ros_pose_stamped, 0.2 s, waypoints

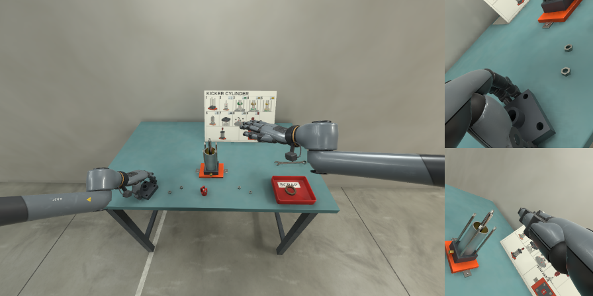R 579 -136 239, 26 23 -94, 73 59 35, 28, tips 58 103 74, 33 142 96, 6 153 101, -22 144 97. L 542 343 17, 0 0 -100, -93 36 0, 70, tips 17 -4 124, 28 -90 125, 6 -91 125, -13 -41 66. Base. Head 0 42. Camera 134 0 636, 74 0 -67, 0 -100 0
right_pose: {position: {x: 0.5786, y: -0.1361, z: 0.2392}, orientation: {x: 0.424, y: 0.888, z: 0.162, w: 0.070}}
right_gripper: {position: 0.0283}
right_thumb: {thumb_x: 0.0578, thumb_y: 0.1030, thumb_z: 0.0742}
right_index: {index_x: 0.0333, index_y: 0.1424, index_z: 0.0963}
right_middle: {middle_x: 0.0056, middle_y: 0.1532, middle_z: 0.1013}
right_ring: {ring_x: -0.0219, ring_y: 0.1444, ring_z: 0.0968}
left_pose: {position: {x: 0.5423, y: 0.3434, z: 0.0173}, orientation: {x: 0.566, y: -0.824, z: 0.001, w: 0.002}}
left_gripper: {position: 0.0700}
left_thumb: {thumb_x: 0.0168, thumb_y: -0.0040, thumb_z: 0.1237}
left_index: {index_x: 0.0275, index_y: -0.0901, index_z: 0.1249}
left_middle: {middle_x: 0.0056, middle_y: -0.0908, middle_z: 0.1248}
left_ring: {ring_x: -0.0132, ring_y: -0.0407, ring_z: 0.0663}
base: {forward: 0.0000, left: 0.0000, turn_left: 0.000}
head: {pan: 0.001, tilt: 0.733}

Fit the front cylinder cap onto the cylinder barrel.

right_pose: {position: {x: 0.5783, y: -0.1358, z: 0.2393}, orientation: {x: 0.424, y: 0.888, z: 0.162, w: 0.070}}
right_gripper: {position: 0.0279}
right_thumb: {thumb_x: 0.0572, thumb_y: 0.1033, thumb_z: 0.0742}
right_index: {index_x: 0.0336, index_y: 0.1424, index_z: 0.0962}
right_middle: {middle_x: 0.0056, middle_y: 0.1533, middle_z: 0.1012}
right_ring: {ring_x: -0.0222, ring_y: 0.1439, ring_z: 0.0976}
left_pose: {position: {x: 0.5416, y: 0.3433, z: 0.0174}, orientation: {x: 0.566, y: -0.824, z: 0.002, w: 0.003}}
left_gripper: {position: 0.0515}
left_thumb: {thumb_x: 0.0178, thumb_y: -0.0304, thumb_z: 0.1217}
left_index: {index_x: 0.0264, index_y: -0.0763, index_z: 0.1248}
left_middle: {middle_x: 0.0056, middle_y: -0.0762, middle_z: 0.1235}
left_ring: {ring_x: -0.0132, ring_y: -0.0408, ring_z: 0.0616}
head: {pan: 0.002, tilt: 0.733}
